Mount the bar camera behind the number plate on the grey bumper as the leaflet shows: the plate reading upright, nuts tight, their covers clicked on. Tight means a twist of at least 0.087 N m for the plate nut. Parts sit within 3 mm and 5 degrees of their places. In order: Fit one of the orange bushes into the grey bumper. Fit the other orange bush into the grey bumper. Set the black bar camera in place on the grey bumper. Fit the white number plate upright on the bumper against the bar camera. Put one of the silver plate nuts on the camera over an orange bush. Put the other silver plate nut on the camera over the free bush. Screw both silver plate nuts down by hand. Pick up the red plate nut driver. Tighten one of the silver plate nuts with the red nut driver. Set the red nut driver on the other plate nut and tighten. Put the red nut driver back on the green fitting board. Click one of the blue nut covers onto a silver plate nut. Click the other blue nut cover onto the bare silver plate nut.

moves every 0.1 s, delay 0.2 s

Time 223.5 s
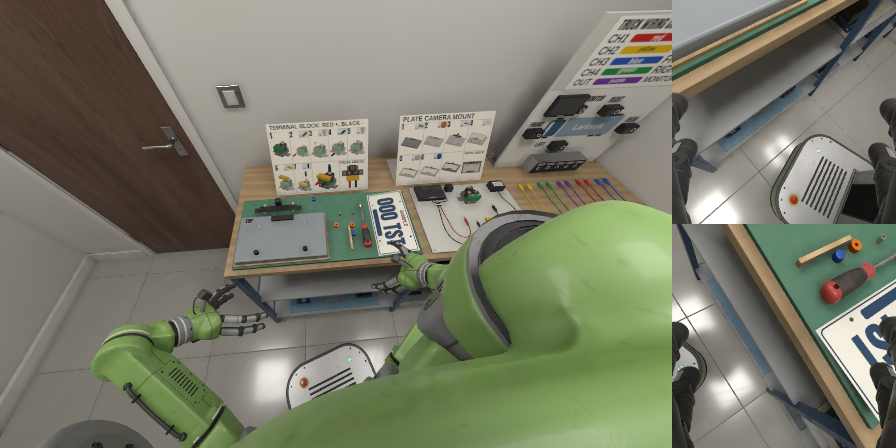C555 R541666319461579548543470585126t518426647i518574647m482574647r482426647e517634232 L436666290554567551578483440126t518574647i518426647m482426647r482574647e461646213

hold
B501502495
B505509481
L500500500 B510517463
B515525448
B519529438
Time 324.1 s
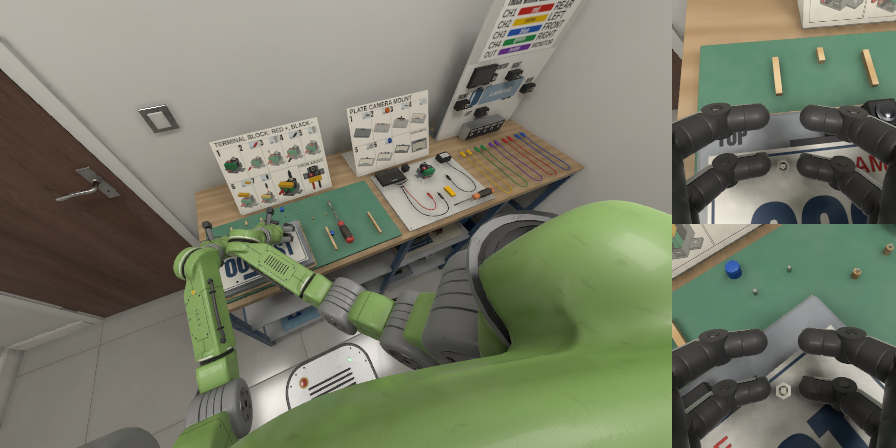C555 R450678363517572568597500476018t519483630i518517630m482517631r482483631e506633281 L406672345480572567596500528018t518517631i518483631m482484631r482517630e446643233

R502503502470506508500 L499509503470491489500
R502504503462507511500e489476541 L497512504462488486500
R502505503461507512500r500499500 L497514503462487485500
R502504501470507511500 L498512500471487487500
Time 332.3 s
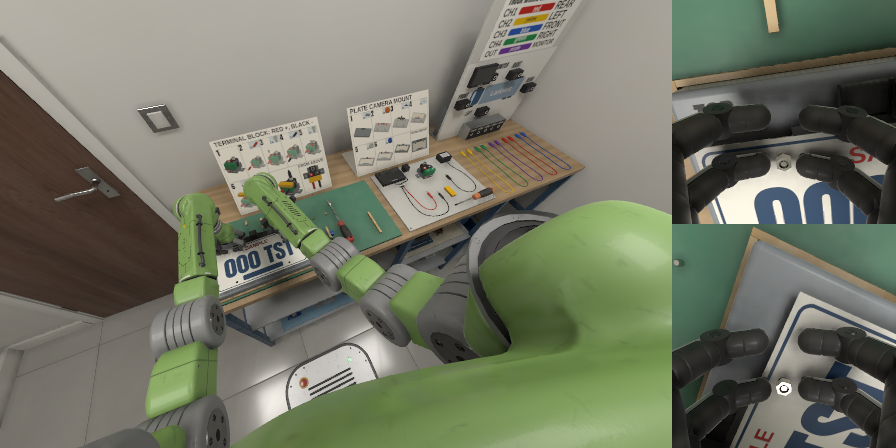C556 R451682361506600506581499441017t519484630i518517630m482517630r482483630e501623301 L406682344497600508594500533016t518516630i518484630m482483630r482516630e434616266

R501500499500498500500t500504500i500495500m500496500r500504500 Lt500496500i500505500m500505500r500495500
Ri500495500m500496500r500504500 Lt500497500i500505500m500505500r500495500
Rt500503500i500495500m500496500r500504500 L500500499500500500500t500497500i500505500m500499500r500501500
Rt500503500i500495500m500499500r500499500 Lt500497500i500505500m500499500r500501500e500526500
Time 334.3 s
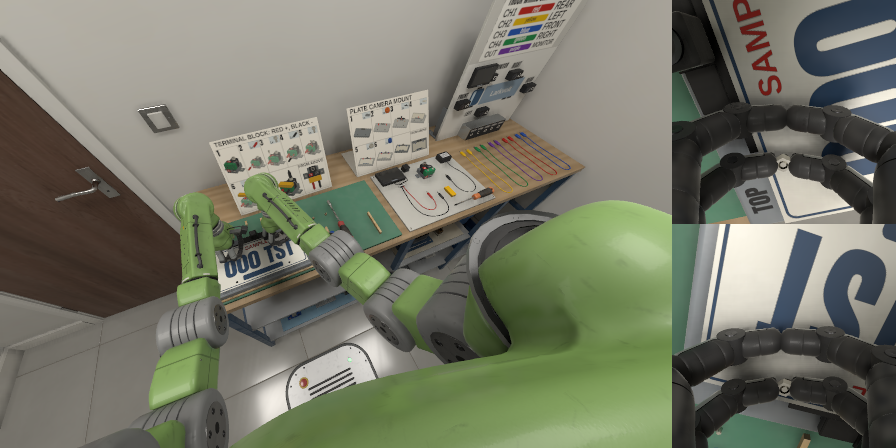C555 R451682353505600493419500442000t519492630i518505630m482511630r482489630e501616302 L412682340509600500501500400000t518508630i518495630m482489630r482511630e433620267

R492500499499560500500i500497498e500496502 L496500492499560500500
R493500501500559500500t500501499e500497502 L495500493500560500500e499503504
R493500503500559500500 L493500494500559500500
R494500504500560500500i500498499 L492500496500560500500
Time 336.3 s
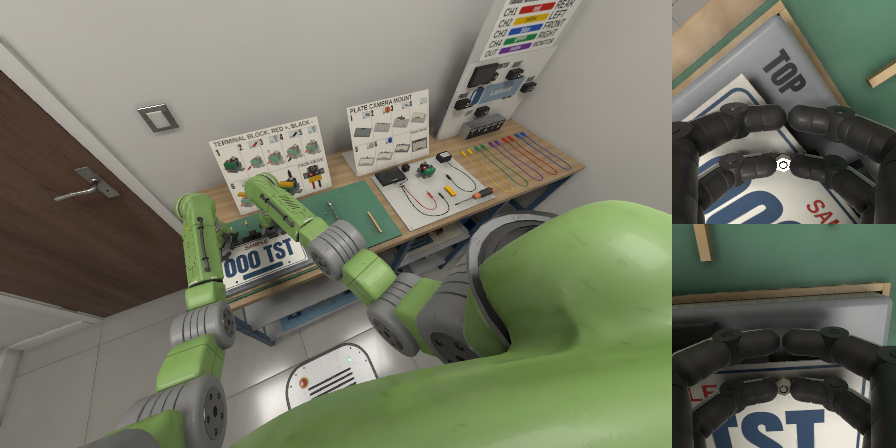C556 R447682361497600507593500536004t519489630i518509630m482512630r482487630e502606301 L403682340492600502524500597004t518511630i518491630m482487630r482513630e434629267

R501498498500496500500t500499500r500496501 L501499498500496500500
R498499497500477500500 L500499495500476500500
R495499495500455500500r500499500 L500499492500455500500
R494499493500443501500r500501500 L502499491500443500500
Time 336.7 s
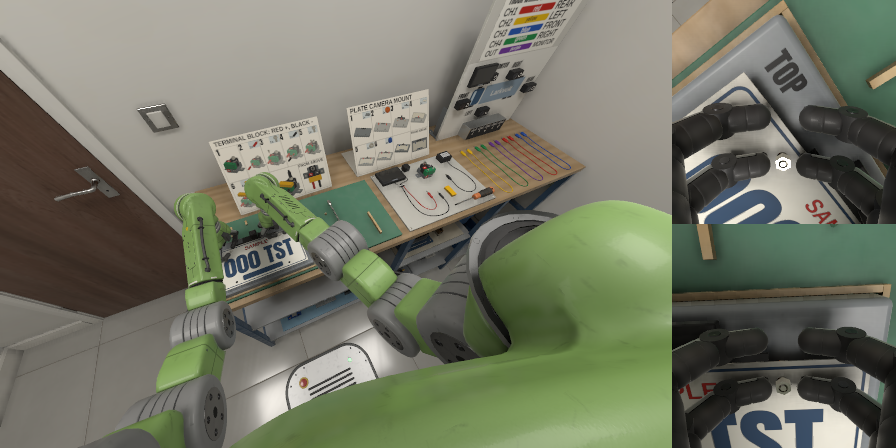C556 R447681361497600507591500541018t519483631i518517631m482517631r482483631e502606301 L403681340492600502519500598017t518517630i518484630m482483630r482517630e434629266

R495499492500441501500m500499500 L504499491499441500500
R498499491500440501500i500499500 L506499492499440500500
R500500490500440500500 L507499493500440500500
R501499490500441500500 L508499494500440500500
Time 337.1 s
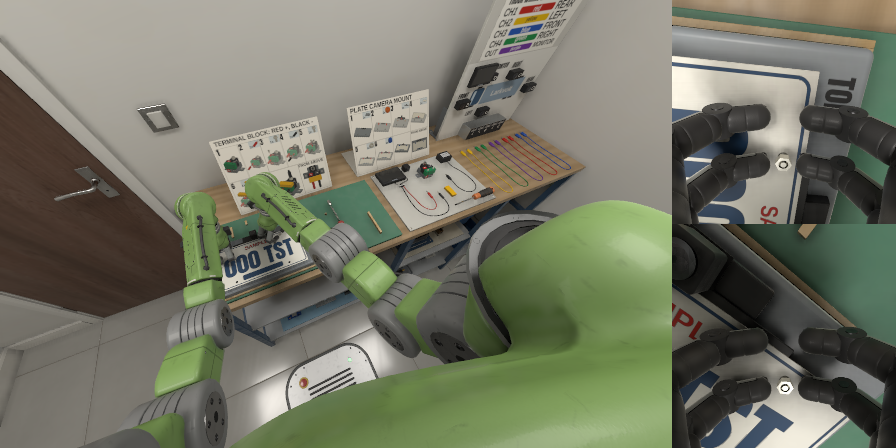C556 R444681359492600503535500594018t519483631i518517631m482517631r482483631e502608301 L404681337493600495444500583017t518517630i518484630m482483630r482517630e434626267

R503499490500441501500 L509499495500440500500
R505499492500440501500m500501500 L509499498500440500500
R507500493500440500500 L510500499500441499500
R507499494500440500500 L510499501500441499500
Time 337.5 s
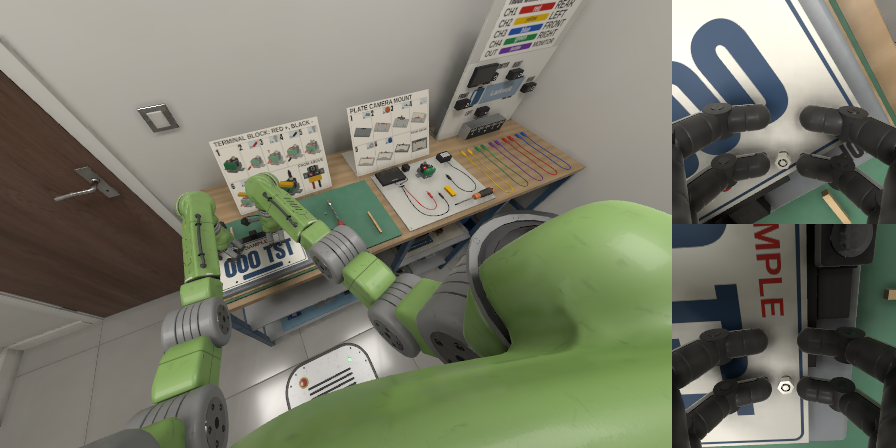C556 R445681355492600496453500588017t519483631i518516631m482516631r482483631e502610301 L407681335499600492401500512017t518517630i518484630m482483630r482517630e434622267

R508499494500441500500 L509499503500440500500
R509500496500441500500 L507499505500440500500
R510500498500440500500 L506499506500441499500
R510499500500440500500 L505499507500441499500
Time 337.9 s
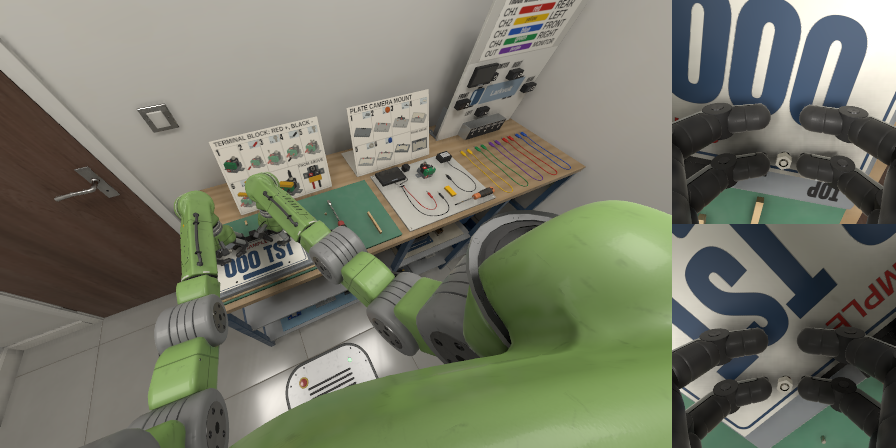C556 R448681352498600492403500523017t519483631i518516631m482517631r482483631e502612301 L411681336505600494425500433017t518517630i518484630m482483630r482517630e434618267

R510499502500440500500 L503499508500440500500
R508499504500441499500 L501499508500440500500
R507500505500441500500 L499499508500440500500
R505500507500441500500 L498499507500441500500
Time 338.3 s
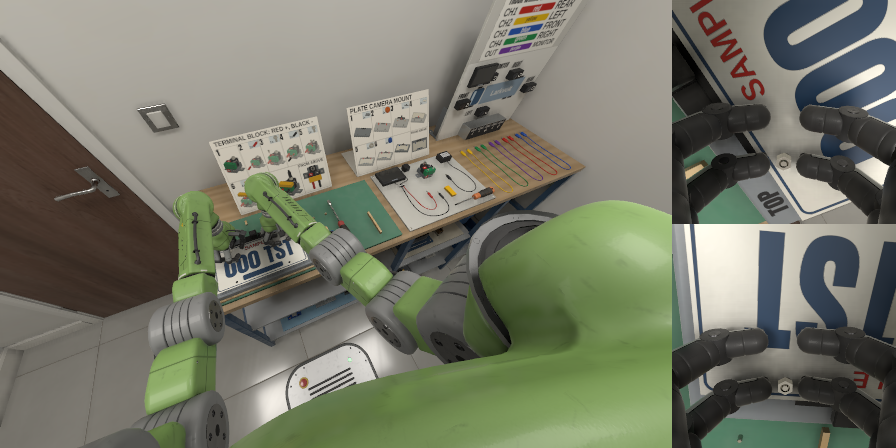C556 R451681353505600493419499442017t519483631i518516631m482517631r482483631e502614301 L412681340509600500501500400017t518517630i518484630m482483630r482517630e433615267

R505500508500440500500 L496499506500441500500
R503499508500440500500 L495499505501441500500
R501499507501441500500 L493500504501441501500
R498499507501441501500 L492499502500440501500
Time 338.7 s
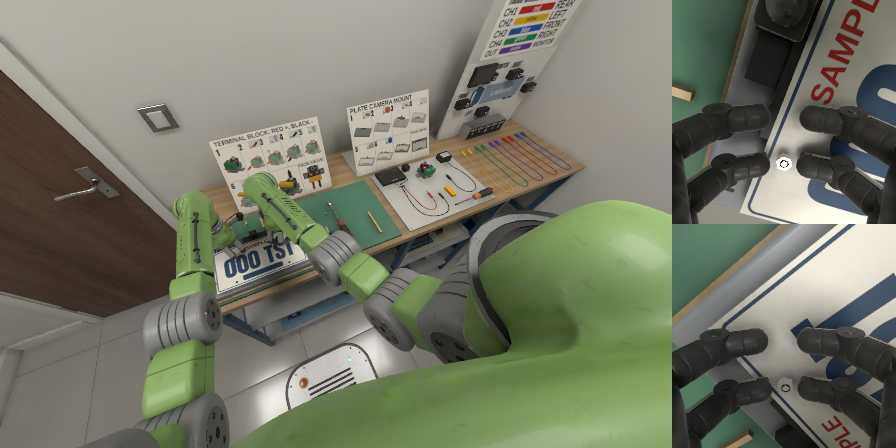C556 R453681357509600498490499401017t519483631i518516631m482517630r482484630e501617301 L410681343506600506575499434017t518517630i518484630m482483630r482517630e434612267

R497500506500440500500 L492499500500440500500
R495500506500440500500 L492499498501440500500
R494500505500444501500t500503500i500497500m500497500r500503500 L493500497500445500500t500496500i500502500m500502500r500498500
R497500502501464501500t500505500i500495500m500495500r500505500 L496500498500464500500t500494500i500505500m500504500r500495500
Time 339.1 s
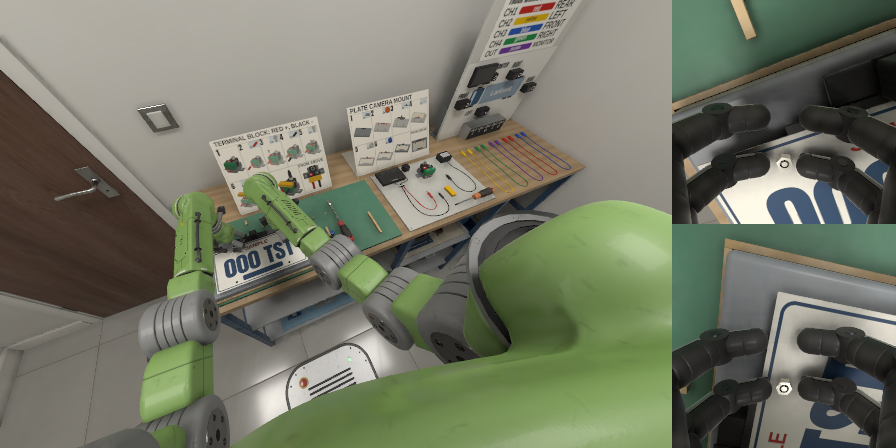C556 R452681360507600505568499426017t519483631i518516631m482517630r482484630e501620301 L407682344499600508599500514017t518517630i518484630m482483630r482517630e434609266

R500501500501486500500i500495500 Lm500504500
R501501499t500504500i500495500m500495500r500505500 L501500499t500496500i500505500m500504500r500496500
R501501499500500500500t500503500i500495500m500501500r500499500 Li500505500m500504500r500496500
Rt500504500i500495500r500499500 Lt500497500i500505500m500504500r500500501
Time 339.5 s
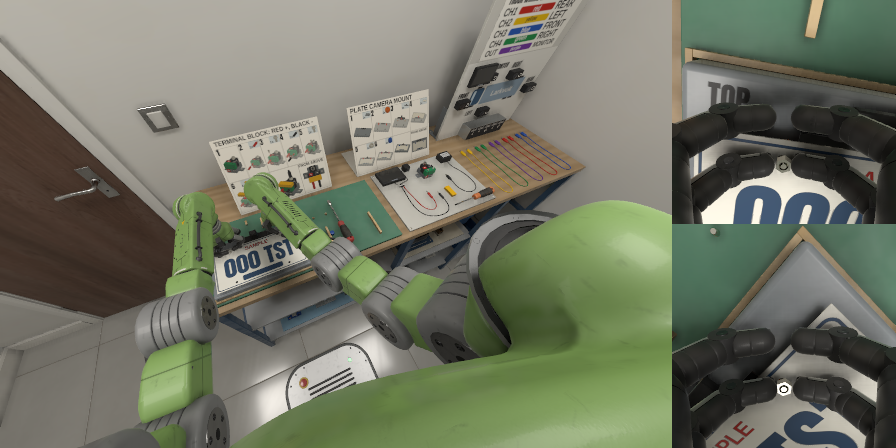C555 R450682361504600508592500461008t519488631i518512631m482513630r482487630e502622300 L405682344496600507585500553007t518511630i518488630m482487630r482513630e434607267

Rt500504500i500495500 Lt500497500i500505500m500499500
R501500499t500504500i500496500 Lt500497500i500505500m500499500r500501500
R502500499500504500500t500504500 L502500499500504500500t500496500
R504500497500524500500t500501499i500497498m500498500r500502500 L504500500500523500500t500500499i500501499m500502500r500498500e500510499
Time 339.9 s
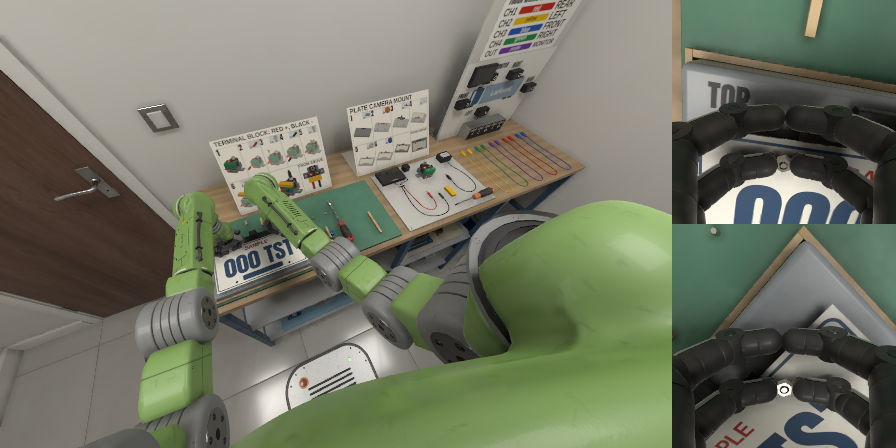C555 R450682361503600508592500461000t519492631i518506631m482513630r482487630e502622301 L405682344496600507585500553000t518508630i518493631m482488630r482512630e434607267

R507500495500545500500t500500498i500497497m500497499r500502499 L507500501500545500500t500500499i500503498m500503499r500496499e500513499
R507500492500557500500t500501498i500495497m500496499r500504499 L509500500500557500500e499512500
R506500492500560499500i500496498 L510500499500560500500t500498499m500503499r500496499
R504500491500560499500 L509500497501560500500
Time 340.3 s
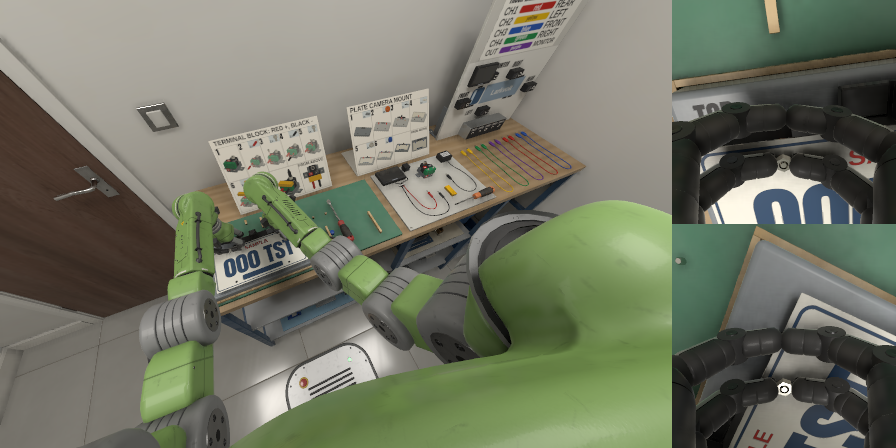C556 R452681360506600505569500427000t519492631i518505630m482512629r482488630e502621301 L407681344499600508599500514000t518508630i518494631m482488630r482512630e434610266

R503500490500560500500m500498500 L509500495501560500500
R501500490500560500500 L507500493500560500500m500503499
R499500490500560500500 L506500492500560500500
R496500491499560500500 L504500492500559500500
